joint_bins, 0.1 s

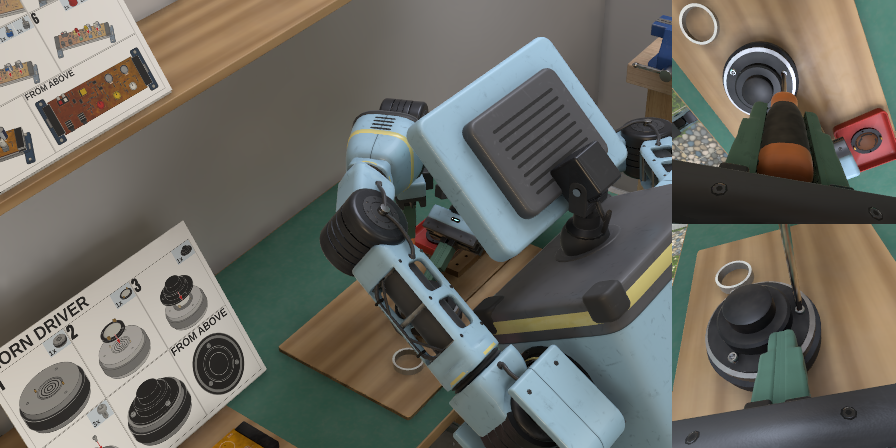R joints 106 54 -80 110 121 -46 -53, 488 -89 68, -1 84 -54, 100 1 1, 0. L joints 156 0 -107 74 -55 86 117, 506 -48 200, 0 2 -100, 76 -65 -1, 29. Torso joints 312. Base. Camera -457 1145 1360, 55 -58 -60, -76 -64 -7

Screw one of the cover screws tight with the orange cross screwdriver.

128 128 128 128 128 128 128 0 124 129 135 128 121 132 85 0 128 128 128 128
